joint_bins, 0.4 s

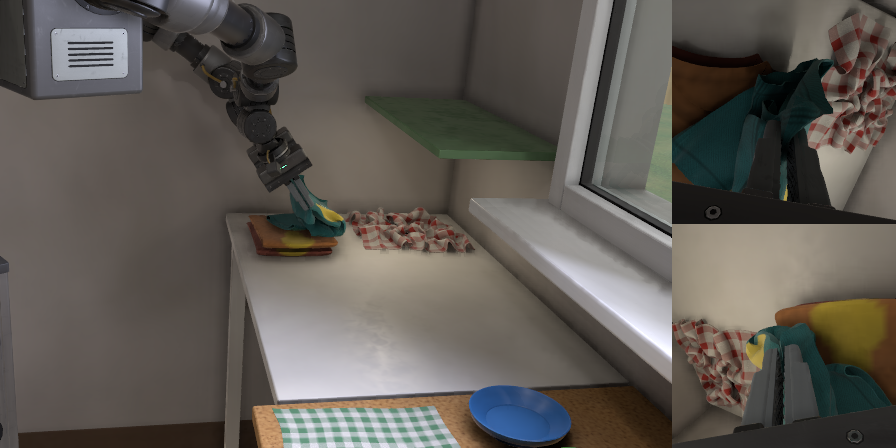R joints 72 -15 -118 46 -66 -31 98, 626 -29 869, 49 -29 -82, -70 42 -57, 4. L joints 76 14 -121 58 -20 -6 18, 713 119 869, 49 -30 -82, 70 -43 57, 7. Torso joints 863. Base. Camera -494 -1226 1386, 67 66 -32, 72 -69 8

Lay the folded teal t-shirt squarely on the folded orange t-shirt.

119 123 128 122 129 127 128 0 123 134 126 137 130 121 126 13 128 128 128 128
